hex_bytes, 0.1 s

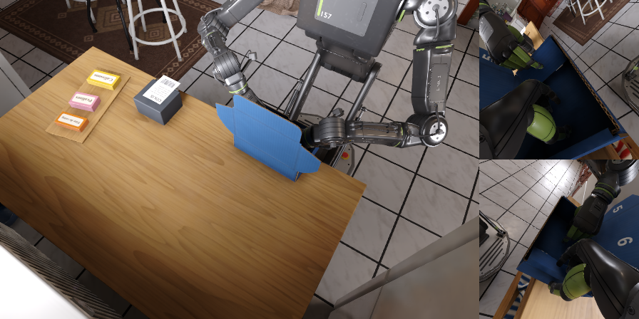R 43 858 670, -6 100 6, 78 8 -62, 19, tips 15 23 124, 15 70 125, 6 43 74, -10 40 66, -21 39 59. L 160 900 575, -5 100 -8, 82 0 -57, 30, tips 15 -16 124, 15 -78 125, 6 -44 74, -10 -40 66, -22 -39 59. Base. Camera 918, 0 85 52, 100 0 0

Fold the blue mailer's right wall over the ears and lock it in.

7FF80B82C833812801CF5800800800800800800800800800800800800800800800800800800800800800B8B800800800800800800800800800800800800800800800800800800
